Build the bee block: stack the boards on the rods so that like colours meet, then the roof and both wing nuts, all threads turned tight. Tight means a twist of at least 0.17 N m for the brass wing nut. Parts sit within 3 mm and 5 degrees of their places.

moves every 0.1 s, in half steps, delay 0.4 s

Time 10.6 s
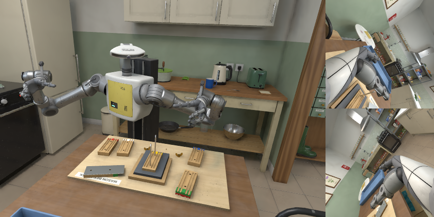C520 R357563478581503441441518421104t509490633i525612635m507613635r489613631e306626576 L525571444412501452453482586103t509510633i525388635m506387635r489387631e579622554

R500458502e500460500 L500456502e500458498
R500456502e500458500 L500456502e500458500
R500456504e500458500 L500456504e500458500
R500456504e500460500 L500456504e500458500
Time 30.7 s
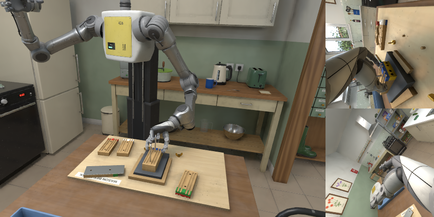C520 R357471478581503441441518421104t509490633i525612635m507613635r489613631e306532576 L497625454484565426598501479042t512491634i517411636m507453570r489454562e545567563

L419496573504492498500e456500560
L417500575504492498500m500500501e467494551
L419502573504492500500e487488535
L428510566504494500500e494490524
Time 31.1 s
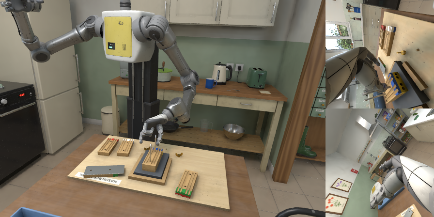C520 R357471478581503441441518421104t509490633i525612635m507613635r489613631e306532576 L488619462487566426599501483042t512489634i516409636m507453578r489456570e546564570

L439518557504494500500e488496517
L454524542e493500505
L469526527502498500500e500504496
L487522515
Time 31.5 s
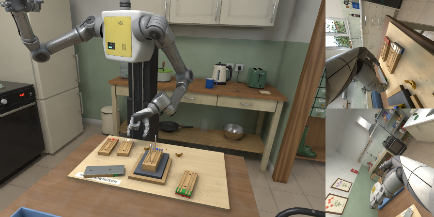C520 R357471478581503441441518421104t509490633i525612635m507613635r489613631e306532576 L470619478493568427600500491041t512489634i516409636m507453580r489456571e539562582

L497516506
L502510502
hold
hold
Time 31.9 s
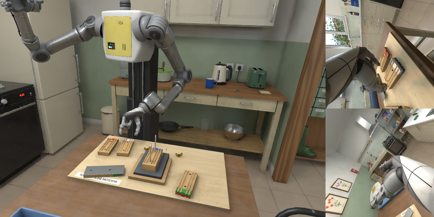C520 R357471478581503441441518421104t509490633i525612635m507613635r489613631e306532576 L459624488497569428600499495041t512489634i516409636m507453580r489456571e537562584

hold
hold
hold
hold
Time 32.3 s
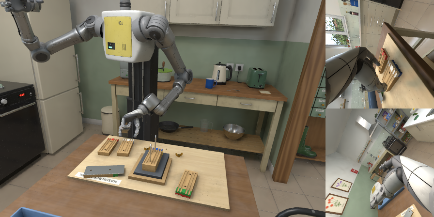C520 R357471478581503441441518421104t509490633i525612635m507613635r489613631e306532576 L459626488496570428600500494041t512489634i516409636m507453580r489456571e537562583

hold
hold
L504500500
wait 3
L502506500
L502516500
L502528500
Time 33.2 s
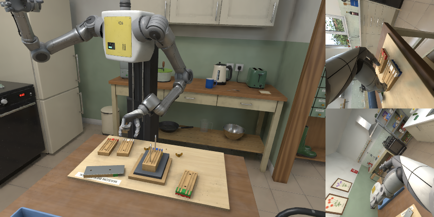C520 R357471478581503441441518421104t509490633i525612635m507613635r489613631e306532576 L459626488496570428600500494041t512489634i516409636m507453580r489456571e538562582

L504534500
L504534500
L502530502
L502522502
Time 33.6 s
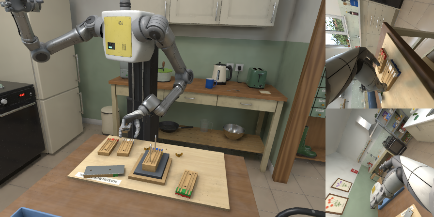C520 R357471478581503441441518421104t509490633i525612635m507613635r489613631e306532576 L459628488496570428600500494041t512489634i516409636m507453580r489456571e538563581

L502512500
hold
hold
hold
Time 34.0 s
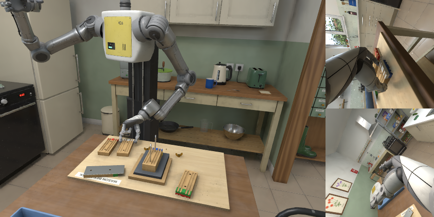C520 R357471478581503441441518421104t509490633i525612635m507613635r489613631e306532576 L459636488496570428600500495041t512489634i516409636m507453580r489456571e543564574

Lt500499500i500503500
Lt501495500i500507500
Lt501492500i500510500
Lt501491500i500505500
Lt500499500i501504500
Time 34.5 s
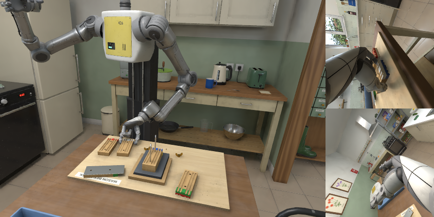C520 R357471478581503441441518421104t509490633i525612635m507613635r489613631e306532576 L459637488496570428600500494041t512489634i516409636m507453580r489456571e543564573

Lt500490499i501513498m500500497r500500498
Lt501481497i503523496r500500497
Lt501476496i502524495m500500496r500500497
Lt502474496i503525495m500500497r500500497
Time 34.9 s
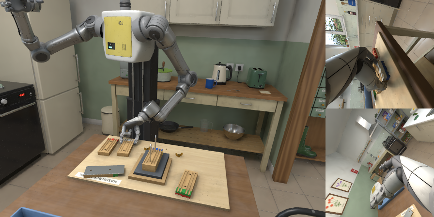C520 R357471478581503441441518421104t509490633i525612635m507613635r489613631e306532576 L459637488496570428600500494035t513485634i516414636m507453580r489456571e543564573

Lt502475495m500500497r500500497
Lt501475495m500500497r500500497
Lt502475495m500500497r500500497
Lt502475495m500500497r500499497
L502494502t502475495m500500497r500499497
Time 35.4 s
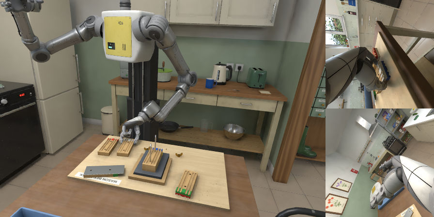C520 R357471478581503441441518421104t509490633i525612635m507613635r489613631e306532576 L459637488496570428600500494033t513485634i517417635m507453575r489456567e543564573

L502484502t502475496m500500497
L500466502t502475495i501525494m500499497r500499498e485494529
L502446502t502475495e480490542
L508430495498500502500t502475495m500499498r500499499e480488544
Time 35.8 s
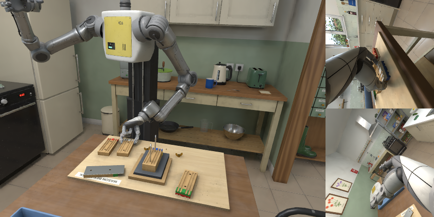C520 R357471478581503441441518421104t509490633i525612635m507613635r489613631e306532576 L459637488496570428600500494033t513484634i517416636m507453572r489456564e543564573

L517420487498502502500t502475496r499499499e491488531
L530418475498504500500t502475496e513488507
L546426462496506500500t502475496e538486479
L559436449496508502500t502475496e560482457
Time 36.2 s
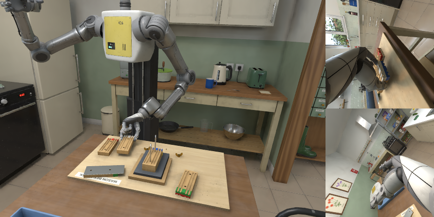C520 R357471478581503441441518421104t509490633i525612635m507613635r489613631e306532576 L459630488496570428600500494034t513484634i516416635m507452569r489455561e540563579

L567446442496506502500t502474495e571474442
L574448438496506500500t502474495i503524495
L574450436496506500500t502474495
L572452436496506502500t502474495
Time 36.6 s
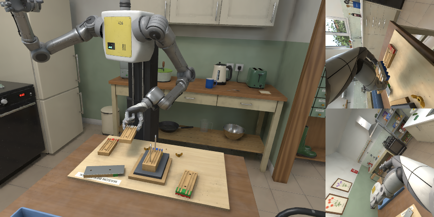C520 R357471479581503441441518421104t509490633i525612635m507613635r489613631e306532576 L465613483494568427600500491034t513485634i516417635m507452567r488454560e543559581

L572452438496506502500t502475496
L567464446496506500500t502475496
L558480453494504499500t502475496
L543496464494504499500t502475496
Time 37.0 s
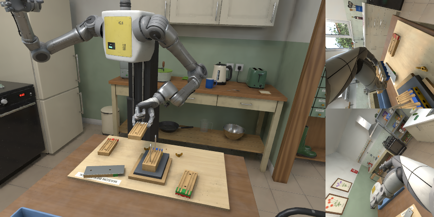C520 R357471478581503441441518421104t509490633i525612635m507613635r489613631e306532576 L482600467489567427599500485034t513485634i517417635m507452567r488454560e563550564

L528510478t502474496
L517516487t502474496
L506516497t502475495
L502512502t502475495
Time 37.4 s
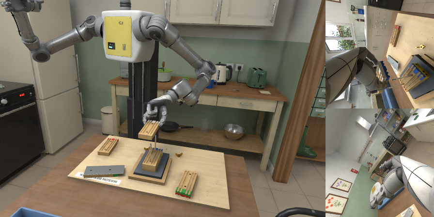C520 R357471478581503441441518421104t509490633i525612635m507613635r489613631e306532576 L495594456485566426598501481034t513485634i517417635m507452567r488454560e568546559

Lt502475495
Lt502475496
Lt502475496
Lt502475496
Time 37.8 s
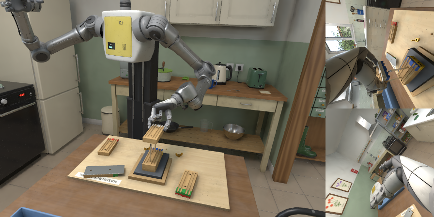C520 R357471478581503441441518421104t509490633i525612635m507613635r489613631e306532576 L499597452484565425598500480034t513485634i517417635m507452567r488454560e566549558

Lt502475495
Lt502475495
L500498502500502500500t502475495
Lt502475496
Lt502475496
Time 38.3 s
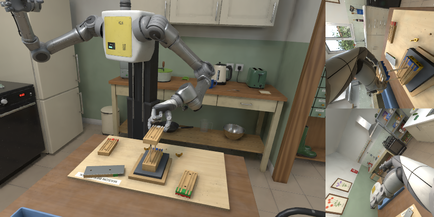C520 R357471478581503441441518421104t509490633i525612635m507613635r489613631e306532576 L499597452485565425598500480034t513485634i517417635m507452567r488454560e566549558

Lt502475496
L500500504t502475495
L498500504500496500500t502474495
L496502504500494500500t502474495
L494506503498496500500t502475496
L494510503498496502500t502475496
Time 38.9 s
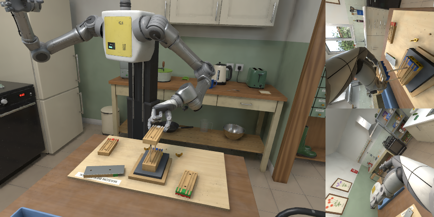C520 R357471478581503441441518421104t509490633i525612635m507613635r489613631e306532576 L499598452484565426598500479034t513485634i517417635m507452567r488454560e566549558

L498512504t502475496
L500512502t502475495
L500510502t502474495
L500506502t502474495
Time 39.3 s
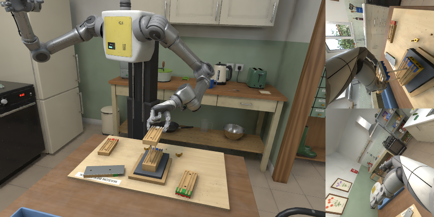C520 R357471478581503441441518421104t509490633i525612635m507613635r489613631e306532576 L498599453486564425598500482034t513485634i517417635m507452567r488454560e565549558

Lt502475496
Lt502475496
Lt502475496
Lt502475495
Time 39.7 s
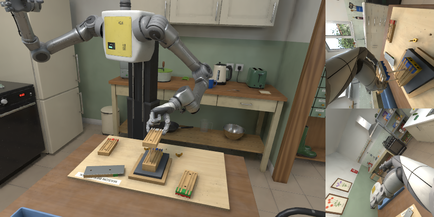C520 R357471478581503441441518421104t509490633i525612635m507613635r489613631e306532576 L497602453487564425599501483034t513485634i517417635m507452567r488454560e563552559

Lt503474495
L502500502t503474495
L500512502t503475496
L500528502t503475496
L500548502t503475496
L502564502t503475495
L502570504t503475495
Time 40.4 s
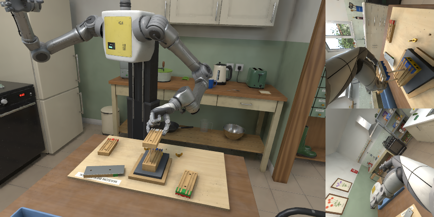C520 R357471478581503441441518421104t509490633i525612635m507613635r489613631e306532576 L497603453487564425599501483034t513485634i517417635m507452567r488454560e562552559

L500562504t503474495
L500542504t503475496
L500522502t503475496
Lt503475496
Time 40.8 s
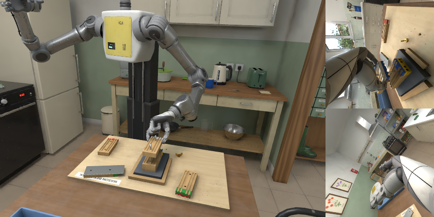C520 R357471478581503441441518421104t509490633i525612635m507613635r489613631e306532576 L497614453486564425599501483034t513485634i517417635m507452567r488454560e557557560

L502500502t503475495
Lt503475495
Lt503474495
Lt502481497i501519497
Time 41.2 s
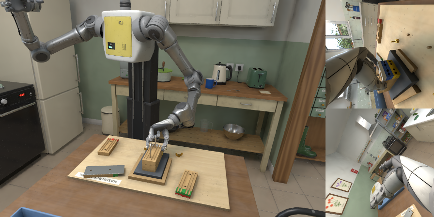C520 R357471478581503441441518421104t509490633i525612635m507613635r489613631e306532576 L497623453486564424599501483034t513485634i517417635m507452567r488454560e552562561

Lt500494499i500506499
Lt500501500i501500500
Li501500500
Lt500501500i500499500
hold
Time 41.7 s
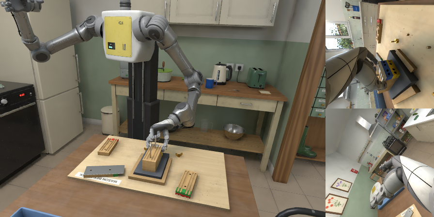C520 R357471478581503441441518421104t509490633i525612635m507613635r489613631e306532576 L497623453487564425599501483034t513485634i516416635m507452567r488454560e552562561

Li500499500
hold
hold
L500488502t500503500i500498500
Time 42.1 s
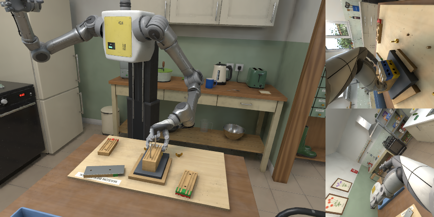C520 R357471478581503441441518421104t509490633i525612635m507613635r489613631e306532576 L497623453487564425599501483038t512487634i517414635m507452567r488454560e552562561

L500474502t499506500i500493500m500501505r500502504
L502454502t499506500i500492500m500501506r500501506e524480496
L500436502500500500500m500499508r501501506e535472495
L496422502t500501500m500500507r501501506e543462490
L488416505502500500500i499499500m500500506r501501505e545456486
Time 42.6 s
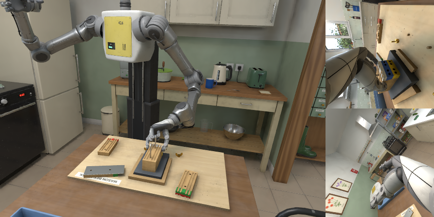C520 R357471478581503441441518421104t509490633i525612635m507613635r489613631e306532576 L497622453487564425599501483038t512488634i517413635m507452567r488454560e552562561

L471430511m500501504r500501504
L452452516502500500500
L432478524
L417500531502498500500
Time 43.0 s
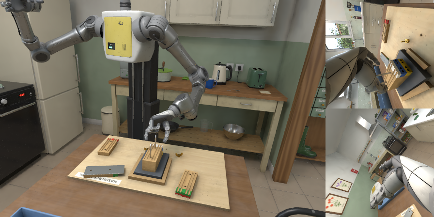C520 R357470478581503441441518421104t509490633i525612635m507613635r489613631e306532576 L497606453487565425599500483048t511493634i517406635m507452577r489456568e562552559

L407512534e452554502
L400518535502500500500e429570514
L398518535502500500500e416570517
L400518535504500500500e410564520
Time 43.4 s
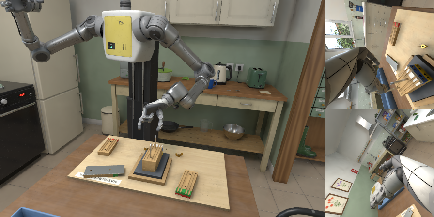C520 R357471478581503441441518421104t509490633i525612635m507613635r489613631e306532576 L485599457488566426599500484047t511493634i516405635m507453580r489456571e564552555

L402520536504500500500e406558524
L403522534504500500500e406548524
L411528532504498500500e414538522
L423538529
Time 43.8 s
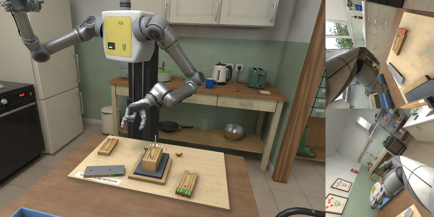C520 R357471478581503441441518421104t509490633i525612635m507613635r489613631e306532576 L466602464489567426599500485047t511493634i516405635m507453580r489456571e551563559

L442552523
L461560515504500500500
L481560508
L496556504e510504481
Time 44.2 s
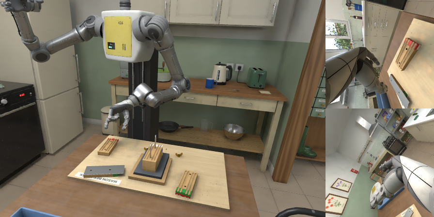C520 R357471478581503441441518421104t509490633i525612635m507613635r489613631e306532576 L444608471490568427599500487047t511493634i516405635m507453580r489456571e531574565

L502540502e516502479
L504522500e509500487
L502510502e503500494
Le500502496
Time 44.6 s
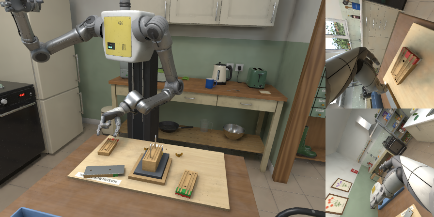C520 R357471478581503441441518421104t509490633i525612635m507613635r489613631e306532576 L434622474491570429599500487047t511493634i516405635m507453580r489456571e523577566

hold
hold
hold
hold
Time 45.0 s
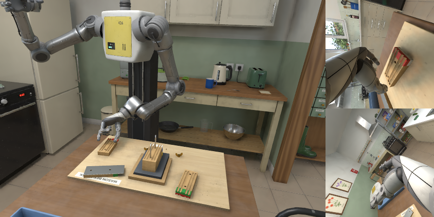C520 R357471478581503441441518421104t509490633i525612635m507613635r489613631e306532576 L434627474491570429599500487047t511493634i516405635m507453580r489456571e524577564

L502498500
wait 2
L502506500
L502514500
L502526500
L502534500
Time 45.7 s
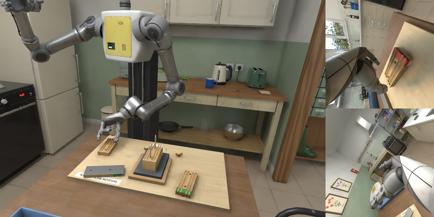C520 R357471478581503441441518421104t509490633i525612635m507613635r489613631e306532576 L434626474491570429599500487047t511493634i516405635m507453580r489456571e524577564

L502536500
L502530502
L502518502
L502510500498498502500
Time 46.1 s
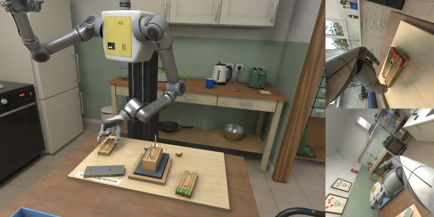C520 R357471478581503441441518421104t509490633i525612635m507613635r489613631e306532576 L434631474491570429599500487047t511493634i516405635m507453580r489456571e525578563

hold
L502500502500500500500
hold
hold
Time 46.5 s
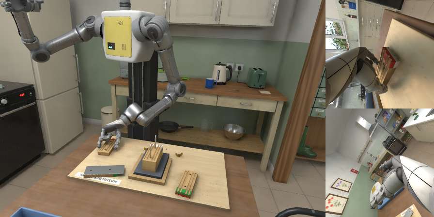C520 R357471478581503441441518421104t509490633i525612635m507613635r489613631e306532576 L434637474491569429599500487047t511493634i516405635m507453580r489456571e526578560

Lt500498500i500501500
Lt501495500i500505500
Lt501492500i500508500
Lt501490500i500510500
Lt500500501i500502500
Lt500495500i501505500m500500499
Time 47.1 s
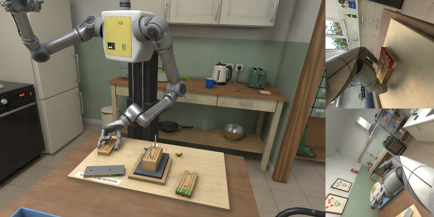C520 R357471478581503441441518421104t509490633i525612635m507613635r489613631e306532576 L435637474491569428599500488047t512493634i516405635m507453580r489456571e526578560

Lt501486498i502513498m500500497r500500497
Lt502476496i503523496
Lt501477496i502523496m500500497r500500497
Lt502475495i502524495m500500497r500500497
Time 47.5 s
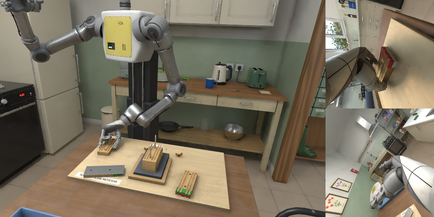C520 R357471478581503441441518421104t509490633i525612635m507613635r489613631e306532576 L435637474491569428599500488037t512486634i516413636m507453580r489456571e526578560

Lt502475495m500500497r500500497
Lt502475495i502524495m500500497r500500497
Lt502476495m500500497r500499497
L502496500t502476495m500500497r500499497
L502488500t502476495m500500497r500499497
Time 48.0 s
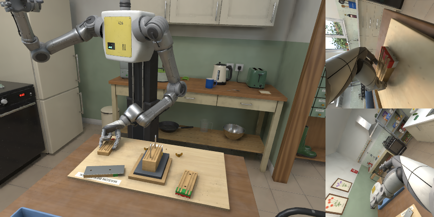C520 R357471478581503441441518421104t509490633i525612635m507613635r489613631e306532576 L435637474491569428599500488033t513483634i517415635m507453575r489456567e526578560

L502476500t502476495m500500497
L502458500t502476495m500499497r500499498e493498515
L504440500t502476495
L512428495500502500500t502476495r500498499
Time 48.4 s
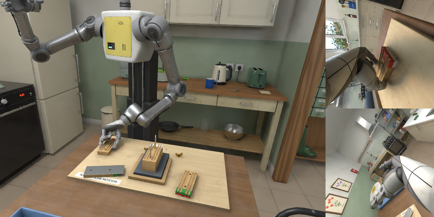C520 R357471478581503441441518421104t509490633i525612635m507613635r489613631e306532576 L435637474491569428599500488033t513483634i517415635m507453571r489455563e526578560

L525424486t502476496m500499499
L542432478502502500500t502476496e529492487
L557442469502502500500t502476495e551488468
L572454458500502500500t502476495e566482456
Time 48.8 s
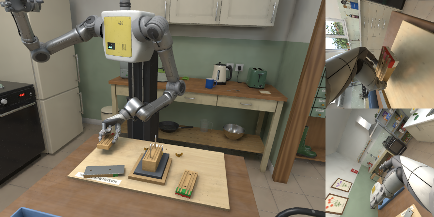C520 R357471478581503441441518421104t509490633i525612635m507613635r489613631e306532576 L436624474490569428599500487033t513483634i517415635m507452568r489454560e524577564

L584462453500502500500t502476495
L589466452500504500500t502476495
L589468450t502476495
L589468450500502500500t502476495e574454452
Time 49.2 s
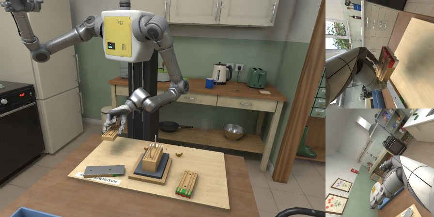C520 R357471478581503441441518421104t509490633i525612635m507613635r489613631e306532576 L445612468489570429599500485034t513483634i517415635m507451567r489453560e531575561

L589468452500502500500t502476496e572450456
L587468451500502500500t502476496
L587470451500502500500t502476496
L580474455500502500500t502476495
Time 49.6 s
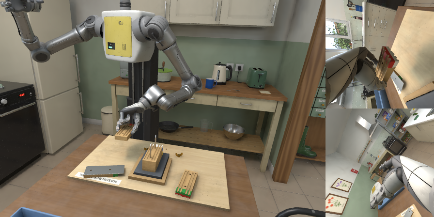C520 R357471478581503441441518421104t509490633i525612635m507613635r489613631e306532576 L466604456487571430598500483034t513483634i517415635m507451567r489453560e552565548

L572480460t502475495
L557488471t502475495
L540496479498502498500t502476495
L523502490t502476495
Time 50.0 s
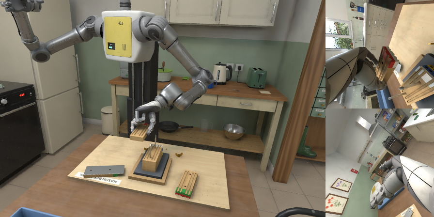C520 R357471478581503441441518421104t509490633i525612635m507613635r489613631e306532576 L483598446486571431598501481034t513483634i517415635m507451567r489453560e562557543

L510504497t502476495
Lt502476495
L500500502t502476495
Lt502476495
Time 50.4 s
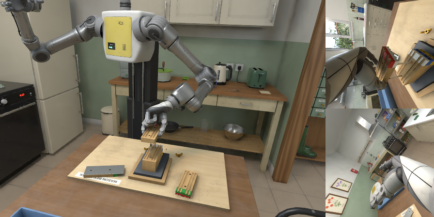C520 R357471478581503441441518421104t509490633i525612635m507613635r489613631e306532576 L494597439485571431598501479034t513483634i517415635m507451567r489453560e566553540

Lt502476496
Lt502476496
Lt502476495
Lt502476495
Lt502475495
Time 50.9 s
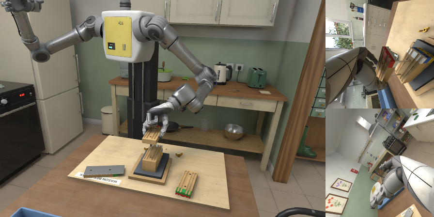C520 R357471478581503441441518421104t509490633i525612635m507613635r489613631e306532576 L494597439485571431598500479034t513483634i517415635m507451567r489453560e565553540

Lt502476495
Lt502476495
Lt502476495
Lt502476496
L500498504t502476496
Lt502476496
Lt502476495
Lt502475495
Lt502475495
Lt502476495
Lt502476495
L500498502502498500500t502476495
L500502502t502476495
L502506500t502476495
L502510500500498502500t502476496
L500512502t502476496
L500510504t502476495
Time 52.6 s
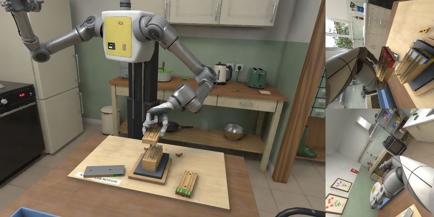C520 R357471478581503441441518421104t509490633i525612635m507613635r489613631e306532576 L494598439486572432598500480034t513483634i517415635m507451567r489453560e565553540

L500508502t502476495
L500504502t502475495
Lt502476495
Lt502476495
